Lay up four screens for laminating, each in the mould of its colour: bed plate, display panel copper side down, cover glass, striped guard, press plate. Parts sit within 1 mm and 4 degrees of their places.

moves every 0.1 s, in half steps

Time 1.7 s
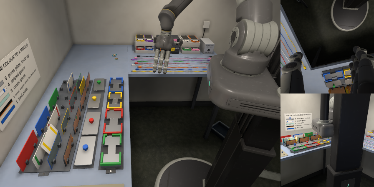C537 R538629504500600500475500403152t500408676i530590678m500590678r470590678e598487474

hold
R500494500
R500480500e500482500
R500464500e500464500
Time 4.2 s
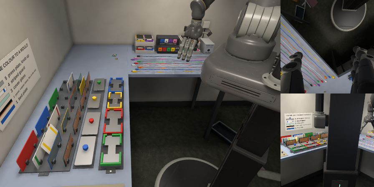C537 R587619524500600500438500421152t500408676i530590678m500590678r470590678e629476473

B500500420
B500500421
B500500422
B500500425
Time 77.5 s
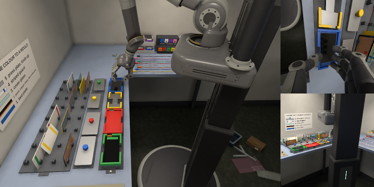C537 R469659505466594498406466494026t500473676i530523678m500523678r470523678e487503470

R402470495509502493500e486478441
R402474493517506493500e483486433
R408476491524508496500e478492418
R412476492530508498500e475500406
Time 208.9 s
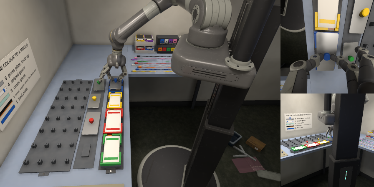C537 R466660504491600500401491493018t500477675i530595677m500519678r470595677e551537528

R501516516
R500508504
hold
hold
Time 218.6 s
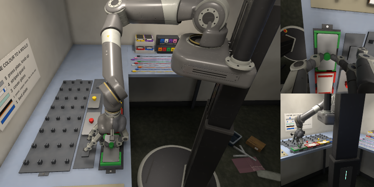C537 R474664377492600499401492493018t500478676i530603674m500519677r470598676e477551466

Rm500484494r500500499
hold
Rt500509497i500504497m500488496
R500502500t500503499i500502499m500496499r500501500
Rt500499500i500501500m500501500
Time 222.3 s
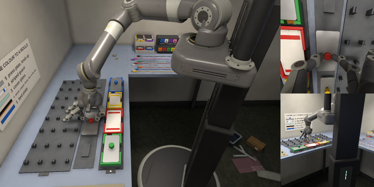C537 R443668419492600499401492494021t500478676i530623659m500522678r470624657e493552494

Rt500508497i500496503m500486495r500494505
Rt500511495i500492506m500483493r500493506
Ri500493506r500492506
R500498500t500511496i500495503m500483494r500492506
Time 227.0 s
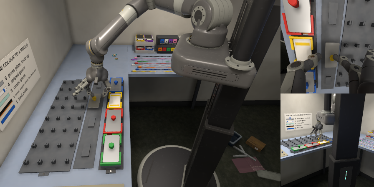C537 R444658459492600499401492494035t500470676i530621660m500528678r470620661e516541514

R461516543i500505496e500518500
R476516520r500505496
R489510507502498502500i500503497r500504496
Rr500502498
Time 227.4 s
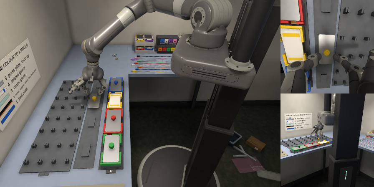C537 R438661465491600499401491493035t500470676i530625657m500528678r470624658e515544514

hold
R500500500
hold
hold
R500514498t500505500m500496500
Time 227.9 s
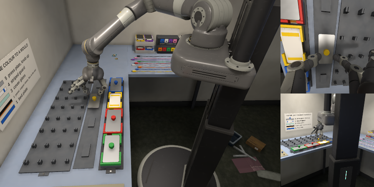C537 R438661465491600500401491493035t500470676i530625657m500528678r470625657e515544514

R500528500
R500532500t500505500m500496500
R500526500t500505500m500496500
R500518500500500500500t500505500m500496500
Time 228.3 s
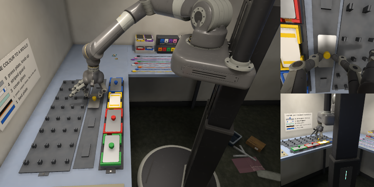C537 R438667465491600500401491493026t500475676i530625657m500524678r470625657e514548513

R500510500t500505500m500496500
Rt500499500m500496500
R500502500t500502499i500499501m500496499r500499501
Rt500506497i500494505m500490496r500494505
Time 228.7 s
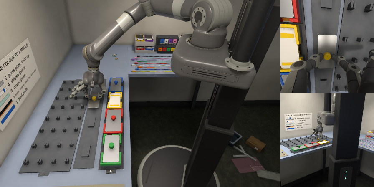C537 R438669465491600499401491493022t500477676i530625657m500522678r470625657e514549513

Rt500512496i500493506m500485494r500493506
Ri500493506m500484494r500493506
Ri500492506r500492506
R500498500i500492506r500492506
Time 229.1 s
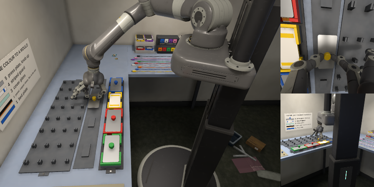C537 R438669465491600499401491493018t500478675i530617663m500520677r470617664e514549513

R500486500i500492506r500492506e504496502
R504474498i500492505r500492505e510486507
R526462498i500492505r500492505e519472513
R550458498i500492505r500493504e532460522
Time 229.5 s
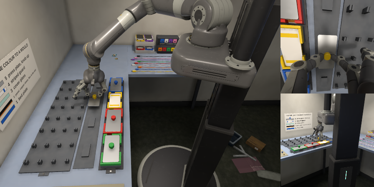C537 R440664465491600499401491493018t500478675i530607670m500520677r470607670e516546515

R576470498i500492504r500493504e546464529
R597490495e556476530
R597498495i500496502r500495502e554484526
R591504495i500495502r500496502e552490524
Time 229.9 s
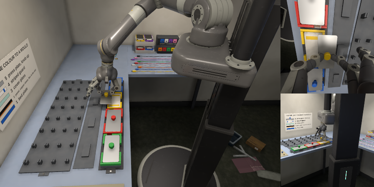C537 R459660464491600500401490493018t500478675i530599674m500520677r470600674e528540521

R564506497e535494515
R536510499r500496502e515502509
R514508499
R504502498
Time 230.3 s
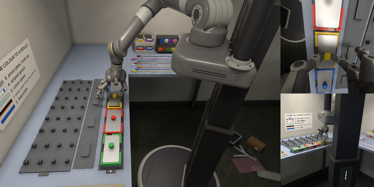C537 R469662464491600500401491493018t500478675i530595676m500520677r470596676e533540523

hold
hold
hold
R500504500498502498500
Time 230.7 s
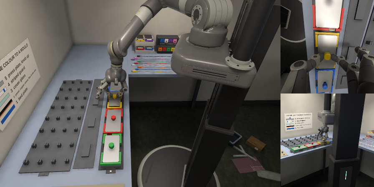C537 R469662463491600499401491493018t500478675i530595676m500520677r470595677e533540523

R502508500
R502510500
R500508502
R500506502
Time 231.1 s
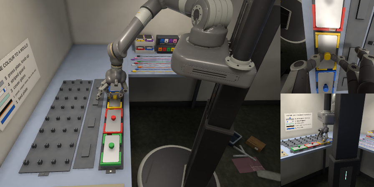C537 R469664463492600499401492494018t500478675i530595676m500520677r470595677e533541523

R500504500
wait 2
R500502500t500508498m500488496
Rt500503499m500496499
R502504498t500499500m500501500
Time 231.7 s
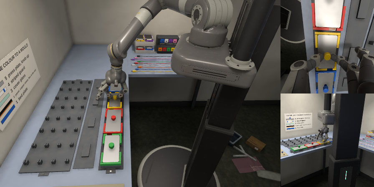C537 R469665464492600499401492494019t500478675i530595676m500520677r470595677e533541523

Rt500498500m500502500
R500500500t500496500m500503500
R500490500t500495500m500503500e504498502
R500474500t500487500i500514493m500512500r500515492e506484500
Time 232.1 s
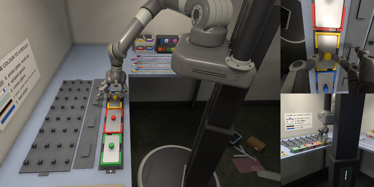C537 R469664463492600499401492494026t500475676i530595676m500524678r470595677e533541523

R500460500t500480500i500520489m500519500r500518490e504468500
R500440500t500480500i500522486m500519500r500518489e508450501
R500424500i500516489r500514490e512442499
R500416500i500511491r500513490e514432497
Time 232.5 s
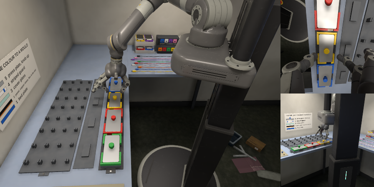C537 R469651464492600499401492494064t500456676i530617663m500543678r470614665e535531523

R500414500i500507494r500510492e516432495
R500422500e517438493
R500436500i500505496e515450493
R500454500r500501499e512464495
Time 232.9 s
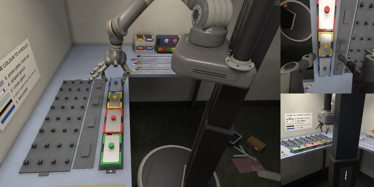C537 R469636463492600499401491494069t500453676i530620661m500545678r470624658e539518522

R498472500
R500488500i500501499
hold
R500500500
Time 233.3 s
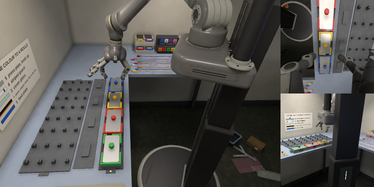C537 R469631464492600499401492494069t500453676i530625657m500545678r470624657e540515521

hold
hold
hold
hold
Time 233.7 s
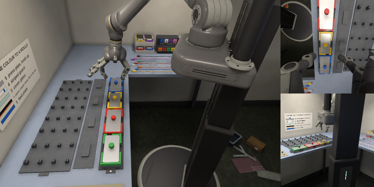C537 R469631464492600499401492494069t500453676i530625657m500545678r470624657e540515521

hold
hold
hold
hold
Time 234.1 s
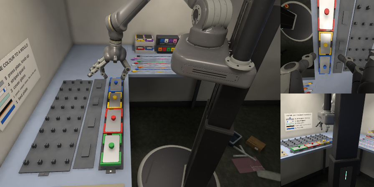C537 R469631464492600499401492494069t500453676i530625657m500545678r470624657e540515521

done
